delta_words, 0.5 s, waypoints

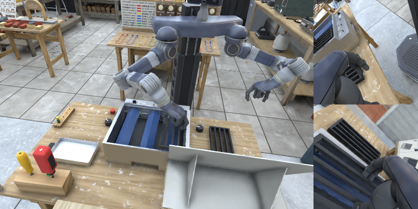R 102 613 650, -1 100 -6, 99 0 -14, 52, tips 15 14 125, 23 81 125, 6 81 125, -10 43 56, -22 42 51. L 551 589 846, 0 100 0, 99 0 -15, 66, tips 15 -6 125, 24 -87 126, 6 -87 125, -10 -40 66, -21 -39 60. Base. Camera 761, 2 61 79, 100 -4 0

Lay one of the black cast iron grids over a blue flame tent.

R right 2 down 10 away 2 tipaway 3 close 15t503540488i499480496m500480495r500500500l500500500 L right 0 open 1t500500500i500500500m500500500r500500500l501500499 B500500500
